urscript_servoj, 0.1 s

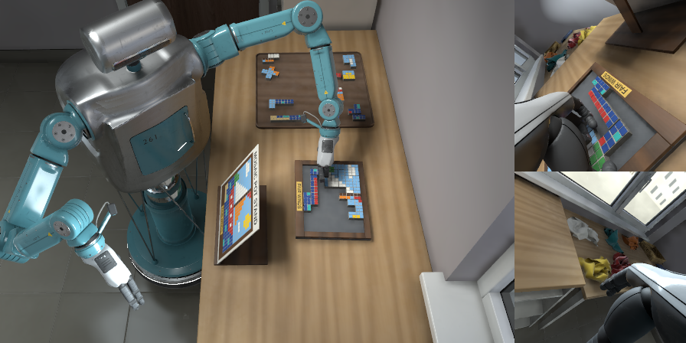R joints 47 56 -13 124 56 -101 36, 474 -329 230, 0 0 -100, 100 0 0, 96, tips 15 -12 123, 21 106 124, 4 106 125. L joints -49 117 14 101 -25 14 107, 458 376 26, 1 2 -100, -71 71 1, 34, tips 15 -12 108, 16 -79 109, 6 -44 74. Torso joints 290. Base. Camera 1015 -354 1299, -45 36 -82, 65 76 -2
servoj([0.8244, 0.9735, -0.2268, 2.1722, 0.9788, -1.7680, 0.6222]) # right
rq_move(0) # right
set_thumb([0.015, -0.012, 0.123]) # right
set_index([0.021, 0.106, 0.124]) # right
set_middle([0.004, 0.106, 0.125]) # right
servoj([-0.8509, 2.0370, 0.2376, 1.7607, -0.4339, 0.2439, 1.8609]) # left
rq_move(164) # left
set_thumb([0.015, -0.012, 0.108]) # left
set_index([0.016, -0.079, 0.109]) # left
set_middle([0.006, -0.044, 0.074]) # left
set_torso([0.290])
set_base([0.000, 0.000, 0.0000])

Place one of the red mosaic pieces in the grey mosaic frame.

servoj([0.8248, 0.9735, -0.2270, 2.1738, 0.9788, -1.7690, 0.6233]) # right
servoj([-0.6928, 2.0196, 0.0784, 1.8193, -0.4260, 0.2011, 1.9213]) # left
rq_move(168) # left
set_thumb([0.016, -0.014, 0.108]) # left
set_index([0.015, -0.079, 0.109]) # left
set_middle([0.006, -0.043, 0.074]) # left
set_base([0.000, 0.000, -0.0002])
